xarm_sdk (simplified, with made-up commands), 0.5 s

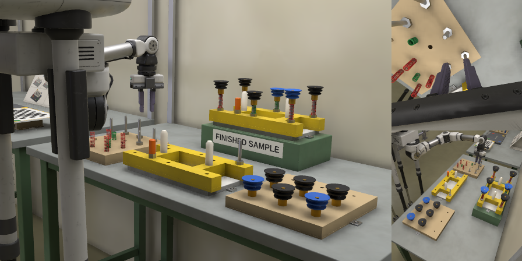R 738 343 118, 0 0 -100, 92 -40 0, 26. Base. Camera -397 -976 407, 71 67 -21, 69 -72 2
arm.set_servo_cartesian([738.1, 342.9, 118.1, -180.0, 0.3, 66.5])
arm.set_gripper_position(202)
base.move(0.0, 0.0, 0.0)

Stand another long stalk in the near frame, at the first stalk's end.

arm.set_servo_cartesian([744.1, 390.8, 96.1, -180.0, -0.1, 66.6])
base.move(0.1, -0.1, 0.0)
